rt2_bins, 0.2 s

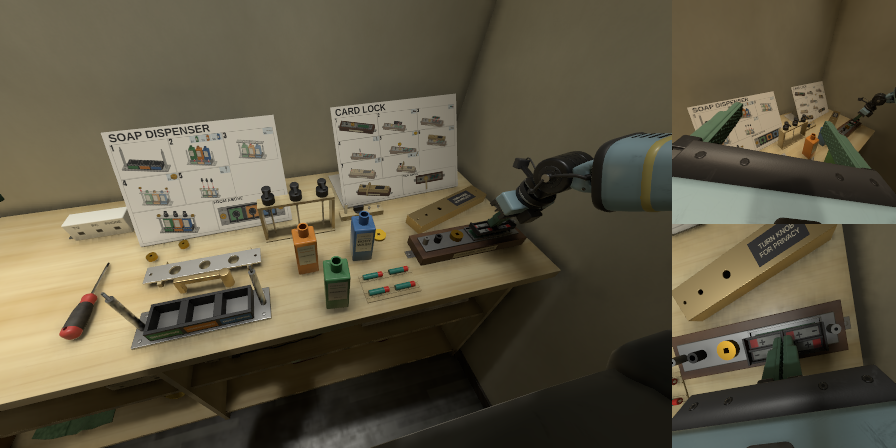R 561 -545 80, 34 0 -94, 0 -100 0, 2. L 474 284 421, 76 -65 -7, -65 -75 -14, 110. Base. Head -14 44. Camera 184 -20 554, 69 -18 -70, -25 -97 0

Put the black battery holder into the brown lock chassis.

0 130 127 124 128 128 128 247 128 128 128 128 128 128 0 128 128 128 128 128
